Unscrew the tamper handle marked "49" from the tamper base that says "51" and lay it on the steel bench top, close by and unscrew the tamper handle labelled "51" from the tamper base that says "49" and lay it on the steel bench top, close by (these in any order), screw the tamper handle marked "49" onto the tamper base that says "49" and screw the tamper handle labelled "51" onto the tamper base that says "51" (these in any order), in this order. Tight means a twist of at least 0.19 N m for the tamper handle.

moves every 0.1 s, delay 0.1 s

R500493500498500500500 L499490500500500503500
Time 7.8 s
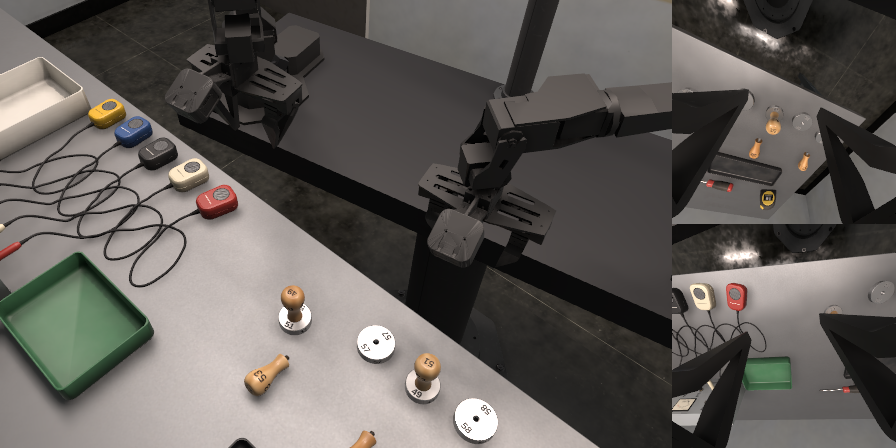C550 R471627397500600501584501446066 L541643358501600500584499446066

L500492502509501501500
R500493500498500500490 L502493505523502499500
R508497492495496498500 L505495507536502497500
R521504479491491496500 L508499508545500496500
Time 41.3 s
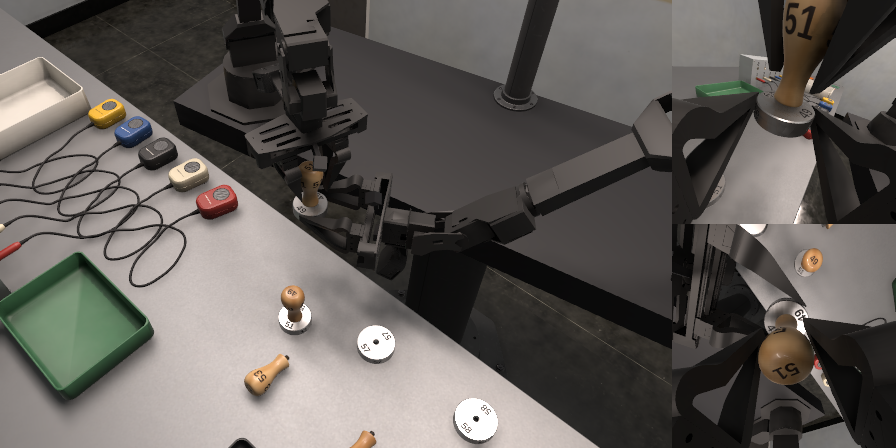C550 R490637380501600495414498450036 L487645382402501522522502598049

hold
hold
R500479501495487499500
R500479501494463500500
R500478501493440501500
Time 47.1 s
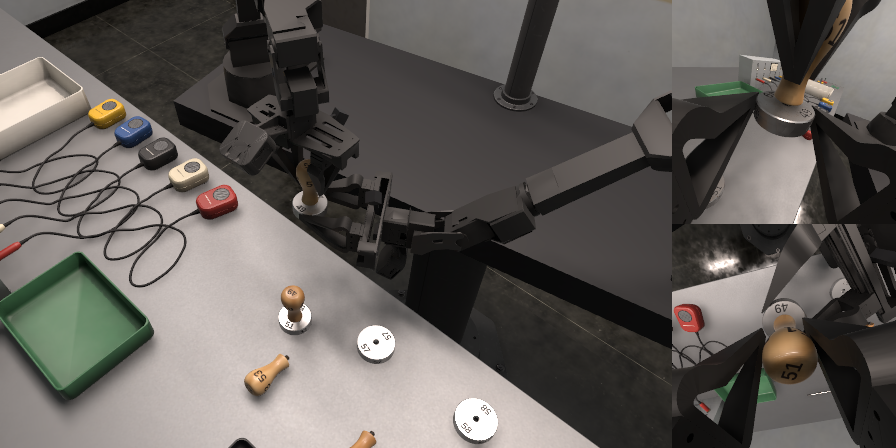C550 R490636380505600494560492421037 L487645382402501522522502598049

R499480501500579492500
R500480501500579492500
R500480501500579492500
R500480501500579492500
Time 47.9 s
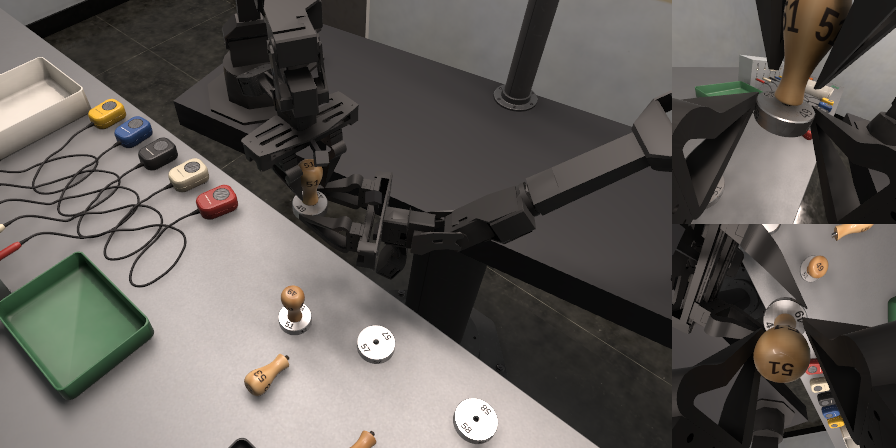C550 R490636380505600494415501447037 L487645382402501522522502598049

hold
R501486499498500503500
R502492497500498507500
R503494496501498507500
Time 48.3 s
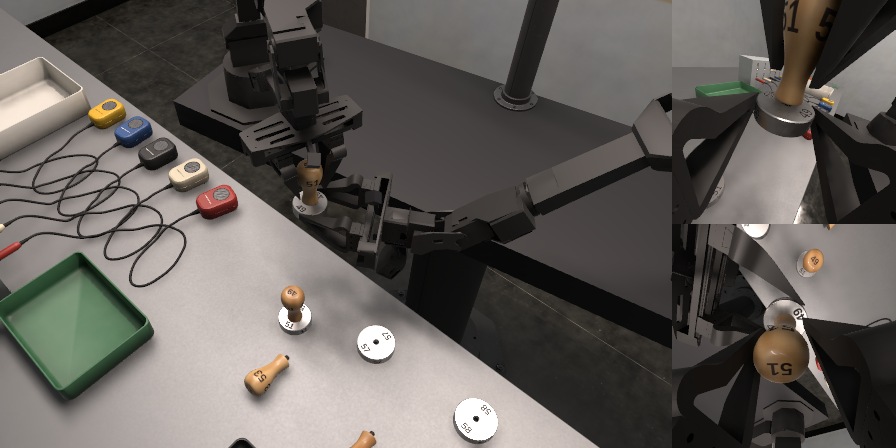C550 R490635380504600494413500451037 L487645382402501522522502598049

R504499496501498505463
hold
hold
hold
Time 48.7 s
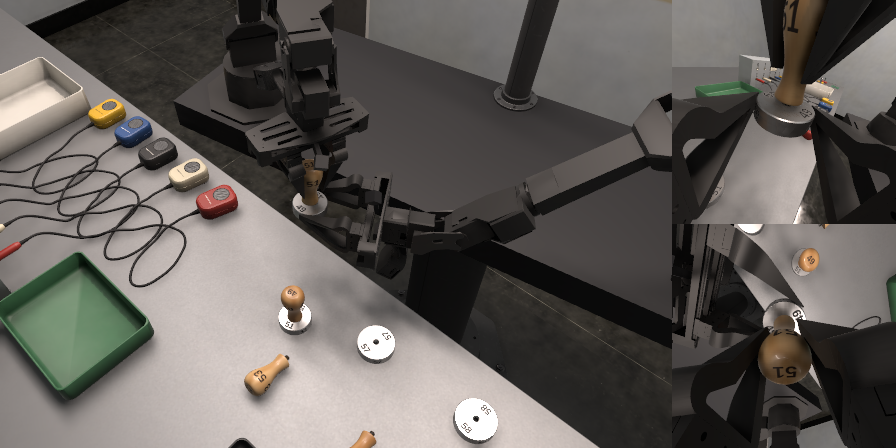C550 R490636379498600496414496449027 L487645382402501522522502598049

R501494499498496500500
R500488500497475500500
R499481502495450500500
R498480502495431501500
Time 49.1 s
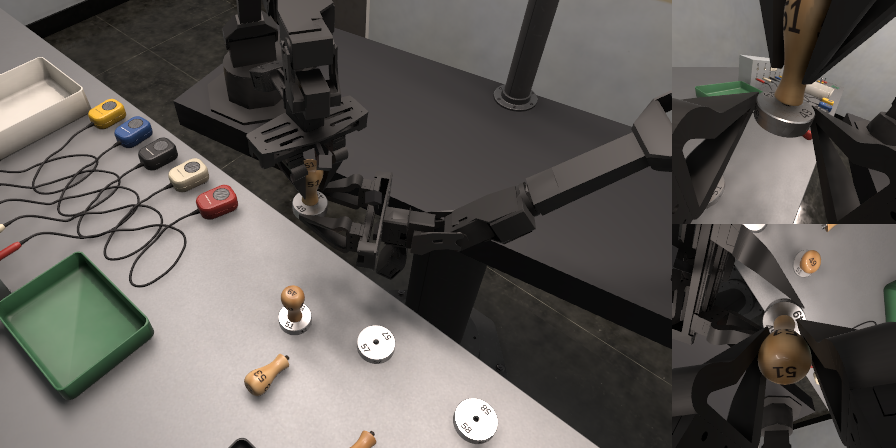C550 R490636379498600496427496432027 L487645382402501522522502598049

R498479502495424501500
R497479502494422502500
R497479502493422502500
R496479502493422503500
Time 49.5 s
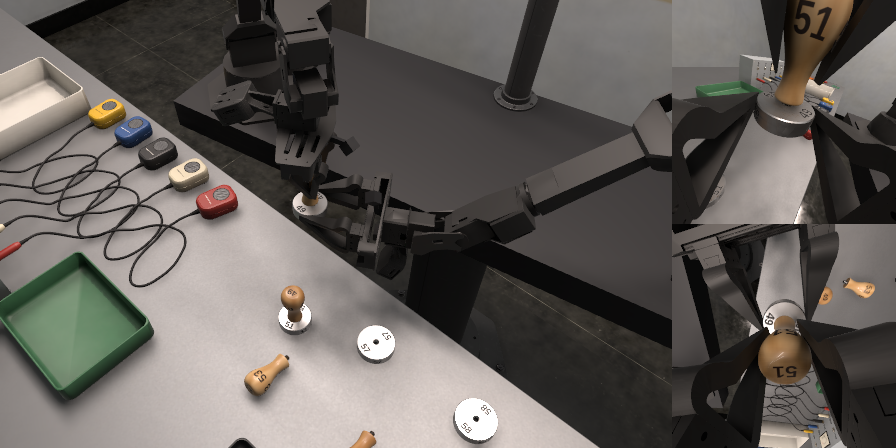C550 R491636380501600496493496400027 L487645382402501522522502598049

R496479501493422503500
R496479501493422504500
R496479501493421504500
R496479501493421504500
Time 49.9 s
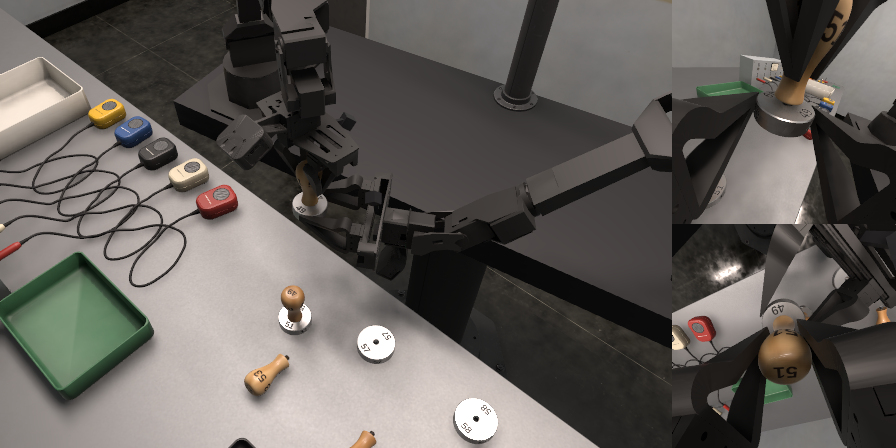C550 R490636380502600495573496432027 L487645382402501522522502598049

R497479501493421504500
R497479501493422504500
R498479501493422504500
R498479501493421504500
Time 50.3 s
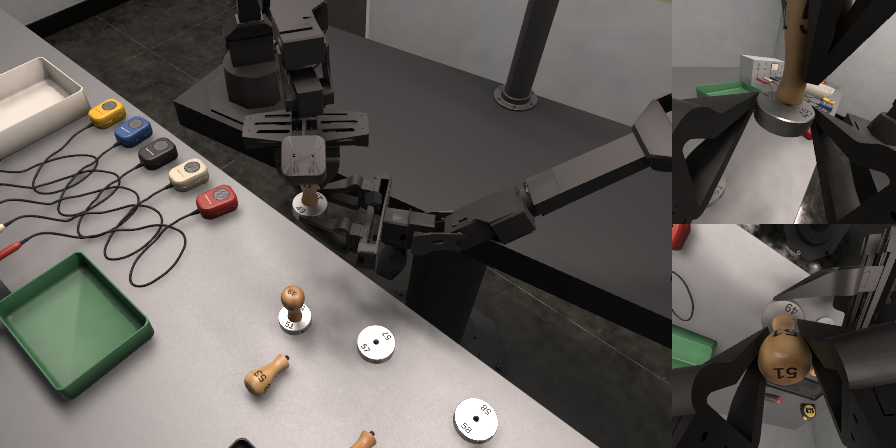C550 R490636380502600495597499524027 L487645382402501522522502598049

R498479501493421504500
R498479501493421504500
R498480501493422504500
R499480501493421504500
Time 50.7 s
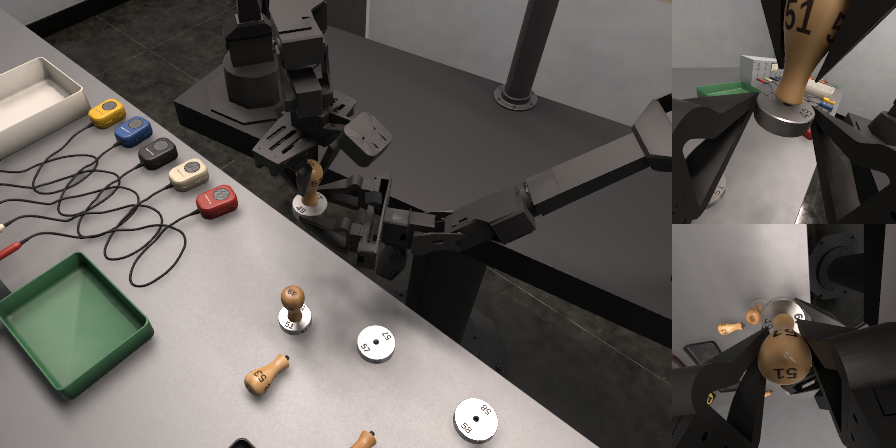C550 R490636380502600496543503590027 L487645382402501522522502598049

R499480501493421504500
R499480501493421504500
R499480501493421504500
R499480501493421504500
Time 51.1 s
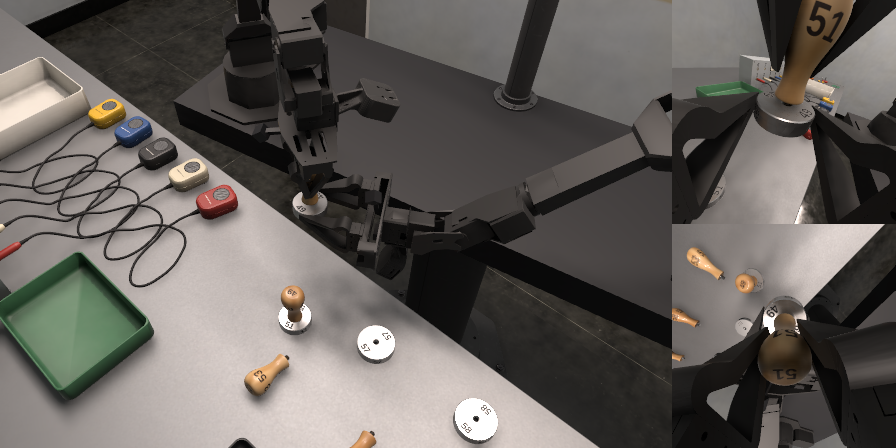C550 R490636380502600495457505590027 L487645382402501522522503598049

R499480501493421504500
R499480501493421504500
R499480501493426504500
R499480501494446503500
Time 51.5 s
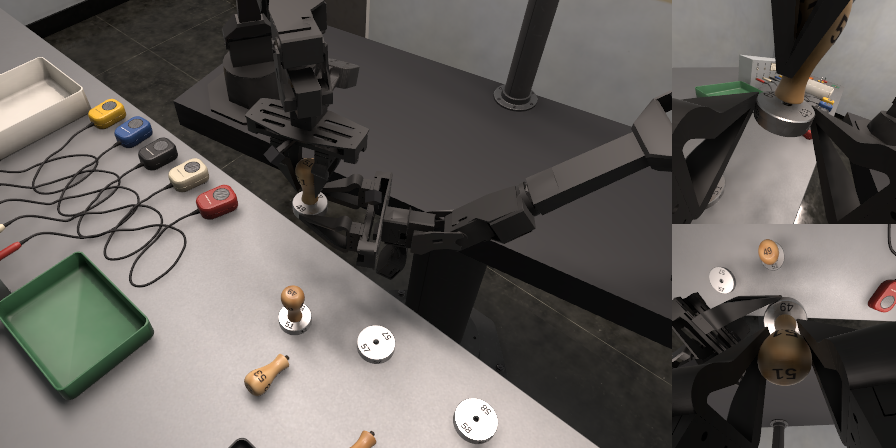C550 R490636380502600495403503524027 L487645382402501522522502598049

R498480501494470501500
R498480501
hold
R498480501495499499518
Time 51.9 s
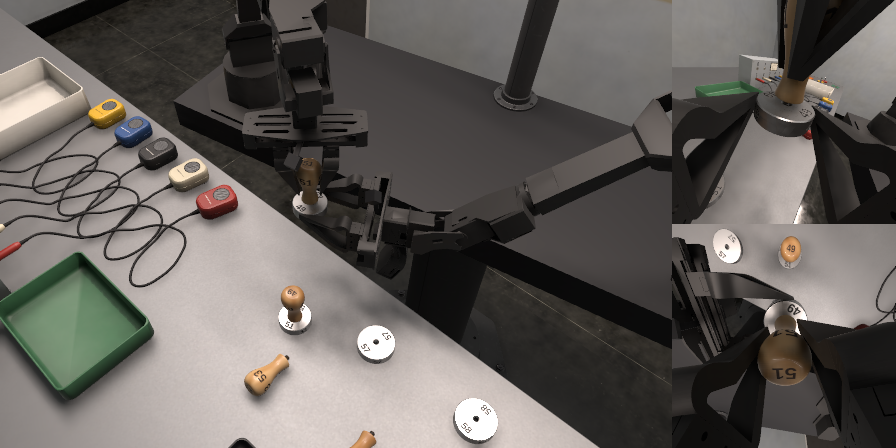C550 R490636380502600495400502498027 L487645382402501522522502598049

hold
hold
hold
R498479501495504499500
R499473501495524497500
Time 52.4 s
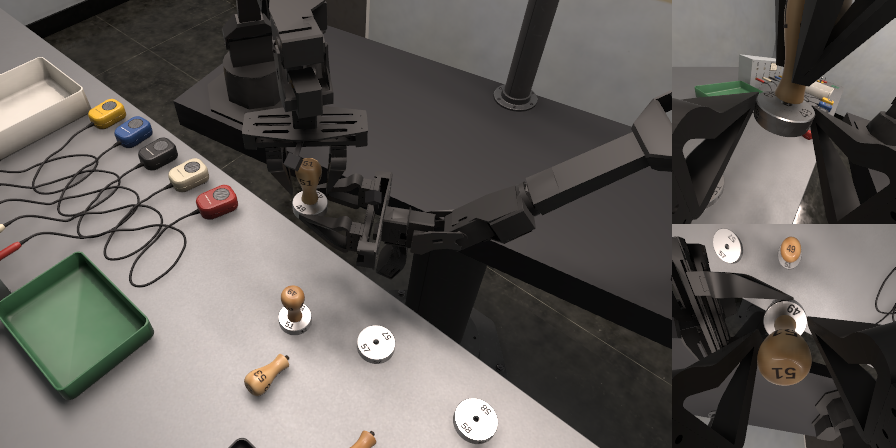C550 R490636380502600495400502498045 L487645382402501522522502598049

R500466500495547494500
R501463500495565492500
R500463501495572492500
R500464503496574492500
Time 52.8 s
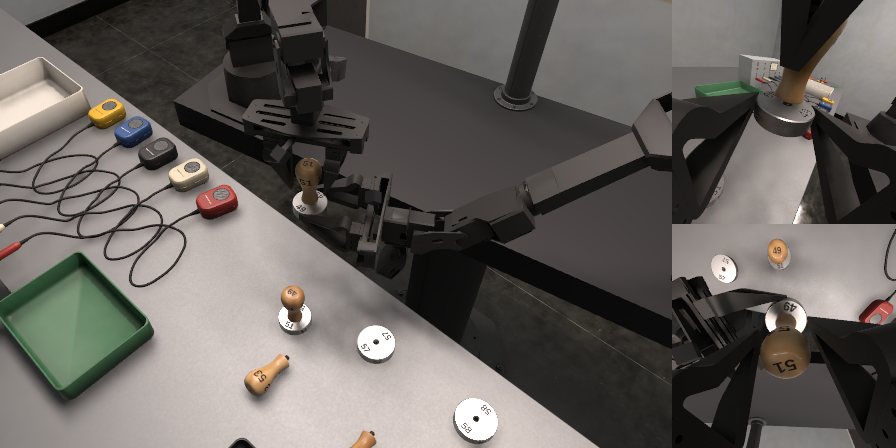C550 R490634379502600494407504536045 L487645382402501522522502598049

R499465504496574492500
R500465505497574492500
R500466504497573492500
R500469504497573492500
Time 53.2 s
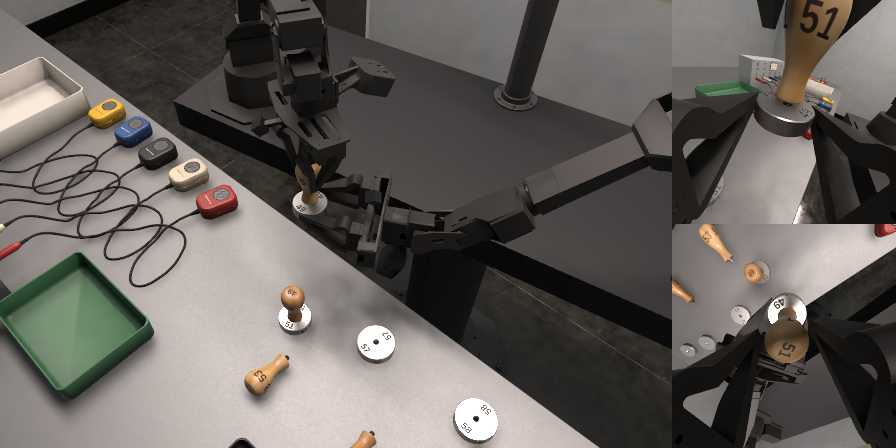C550 R490630380502600494465507593045 L487645382402501522522502598049

R501472503497573492500
R501475503497574492500
R501476502497574492500
R501478502497574492500
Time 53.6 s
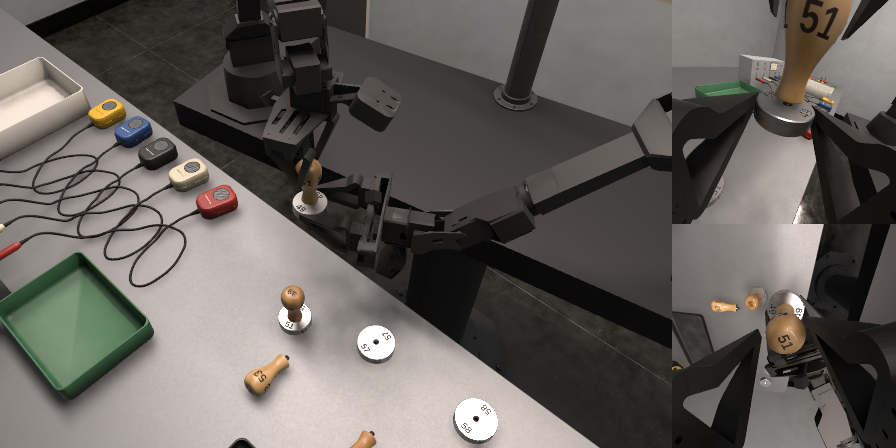C550 R490628380502600494554504584045 L487645382402501522522502598049

R502478502497574492500
R502479502497574492500
R502480503497570492500
R502480502496550494500
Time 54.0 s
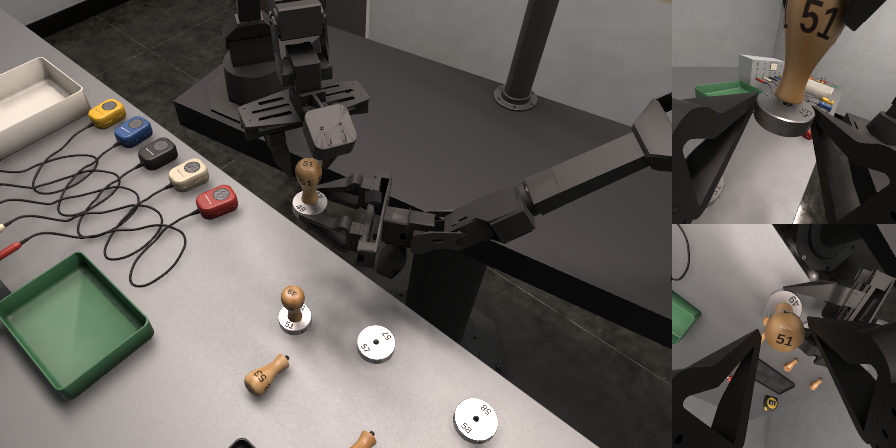C550 R490628380502600494599499516045 L487645382402501522522502598049

R502480502496528496500
hold
R501480503495503498500
hold
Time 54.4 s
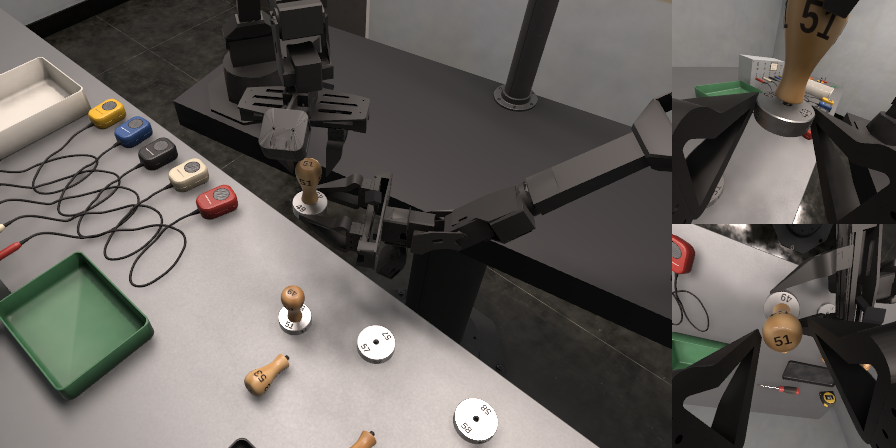C550 R490628380502600494598497482045 L487645382402501522522502598049

hold
R500487500498500499500
R500493498500500500500
R500495497
R500498497501500501500
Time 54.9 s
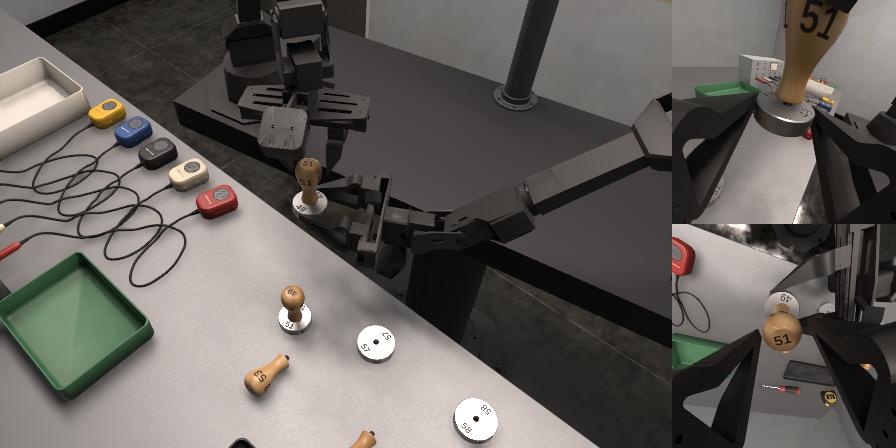C550 R490627380502600494598497481045 L487645382402501522522502598049

hold
hold
R499498500500499500500
R499500501
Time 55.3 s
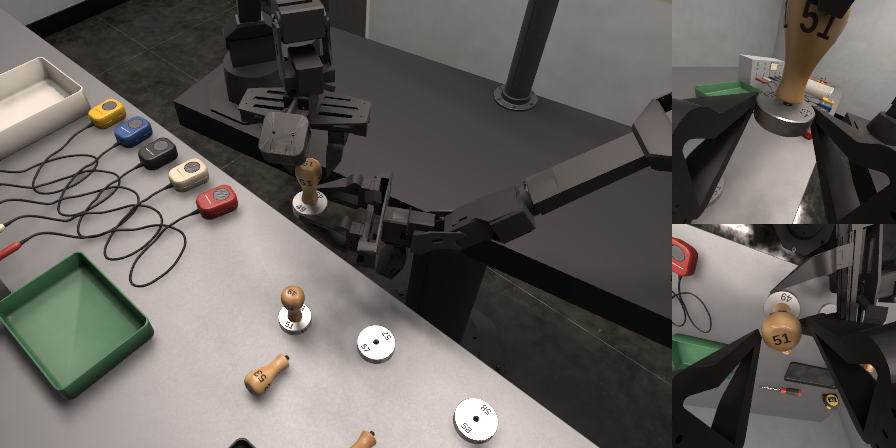C550 R490628380501600496598498481045 L487645382402501522522502598049

R499501502501500500500
hold
hold
R499498501500500500460
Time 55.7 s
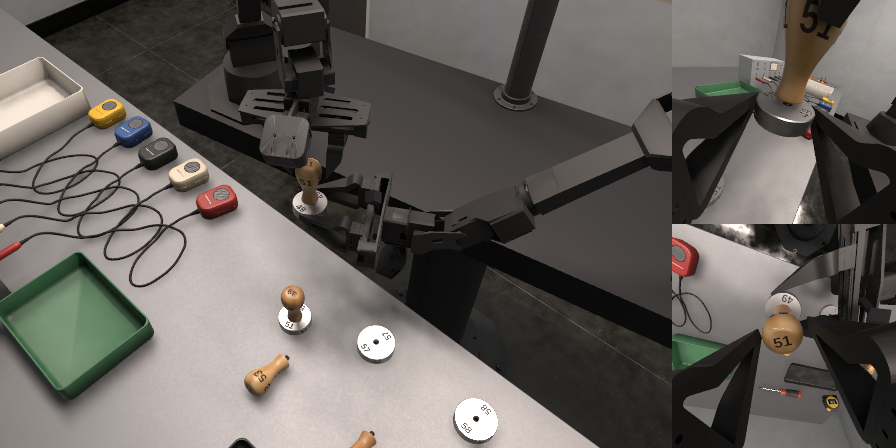C550 R490629380501600497598498482045 L487645382402501522522502598049

R499498501500500500460
R499498501500500500466
hold
R499497500499496500500
R500490500497477501500
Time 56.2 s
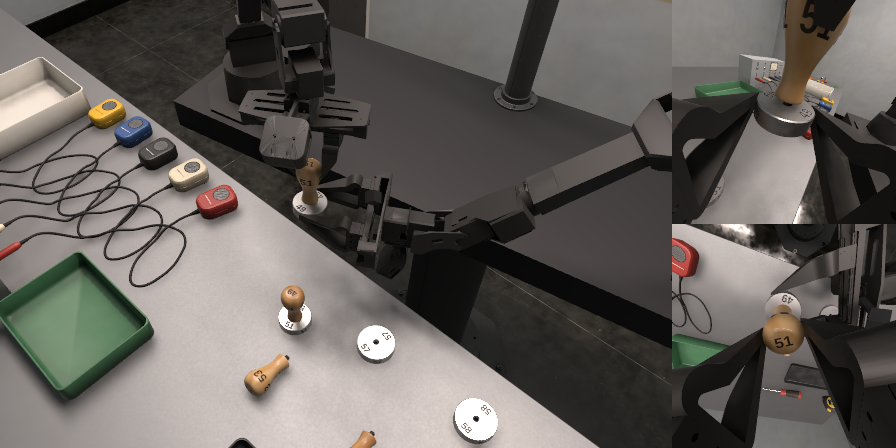C550 R490629380501600497598498482033 L487645382402501522522502598049

R501484500496454501500
R501483500495437502500
R501483500495429503500
R500483500495427503500
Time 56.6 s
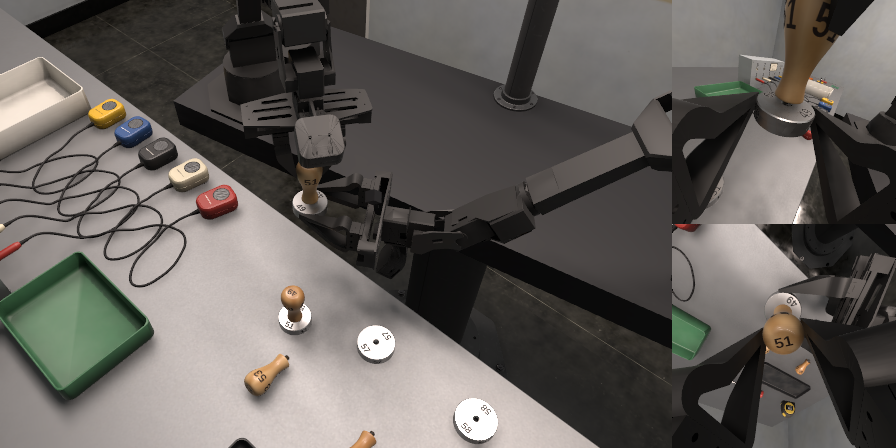C550 R490629380501600497592500539033 L487645382402501522522502598049

R500483500495426503500
R499483500494426503500
R499483500494427503500
R499483500494427503500
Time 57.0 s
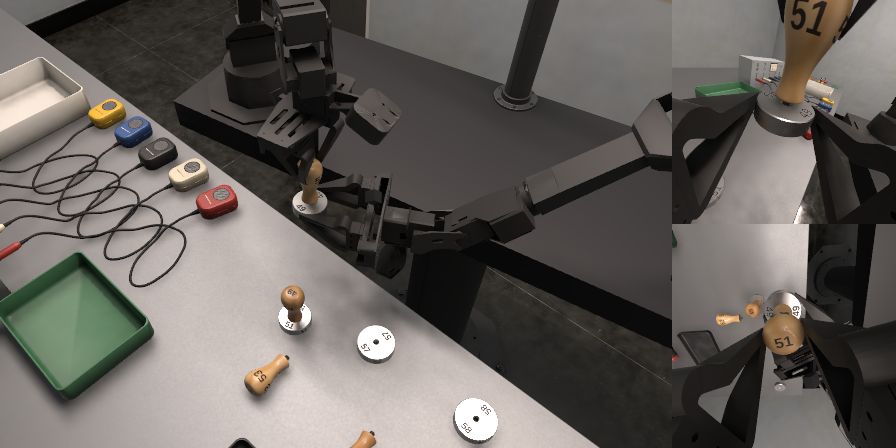C550 R490629380501600497543502590033 L487645382402501522522502598049

R499483500494427503500
R498483500494426503500
R498483500494426503500
R499483500494427503500
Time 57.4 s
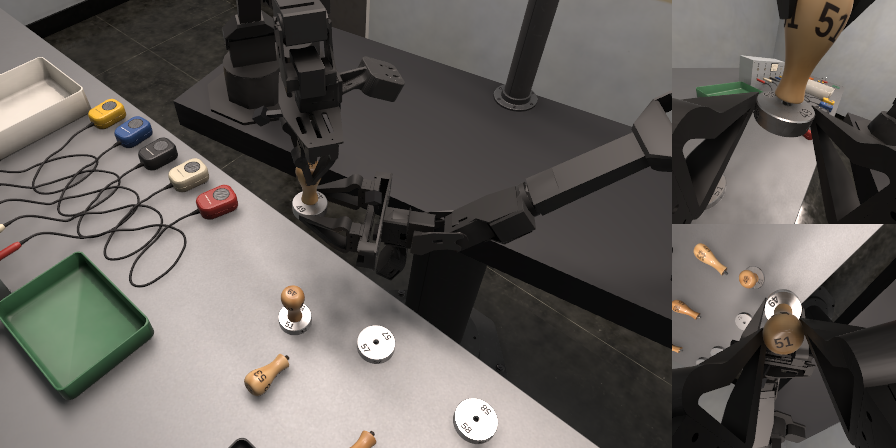C550 R490629380501600497453503588033 L487645382402501522522502598049

R499483500494427503500
R499483500494427503500
R500483500494430502500
R500483501495449501500
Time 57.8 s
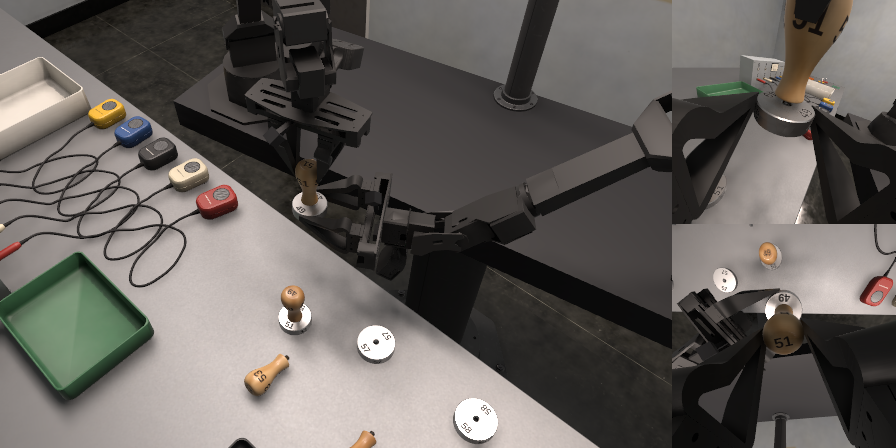C550 R490629380500600497407502536033 L487645381402501522522502598049

hold
R501483501495489499500
hold
hold
